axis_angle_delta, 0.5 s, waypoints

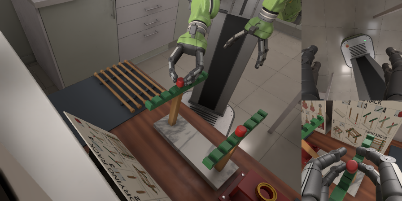R 639 -42 258, 81 13 -58, 16 -99 1, 17, tips 18 -17 146, 18 16 147, -18 18 147, -18 -18 147. L 301 96 213, 6 -12 -99, -30 -95 10, 126, tips 18 74 147, 18 -74 147, -18 -74 147, -18 74 147. Base. Camera 1111 96 652, -62 -31 -72, -50 87 5

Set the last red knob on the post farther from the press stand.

right position: 0.0 0.0 -0.7; gripper: 1.7; thumb: 0.0 0.1 0.0; index: 0.0 0.0 0.0; middle: 0.0 -2.0 -0.8; ring: 0.0 2.0 -0.8
left position: 0.0 0.0 0.0
base: 0.0 0.0 0.0
